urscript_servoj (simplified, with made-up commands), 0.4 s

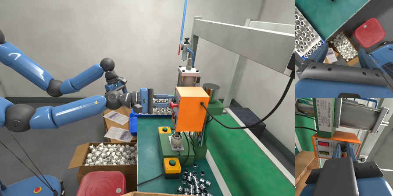R joints -12 49 54 -44 -18 -68, 906 -86 1122, 100 0 0, 0 34 94, 21. L joints 1 37 85 2 -108 130, 675 216 952, 25 -2 -97, -74 -65 -18, 94. Torso joints 631. Camera 765 -667 1436, 7 89 -46, 100 -6 4
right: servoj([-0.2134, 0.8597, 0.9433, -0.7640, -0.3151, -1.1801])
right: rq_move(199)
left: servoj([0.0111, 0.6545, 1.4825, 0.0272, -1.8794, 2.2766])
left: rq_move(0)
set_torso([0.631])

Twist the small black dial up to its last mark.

right: servoj([-0.2125, 0.8587, 0.9495, -0.7532, -0.3172, -1.1853])
right: rq_move(228)
left: servoj([0.0107, 0.6537, 1.4843, 0.0270, -1.8800, 2.2767])
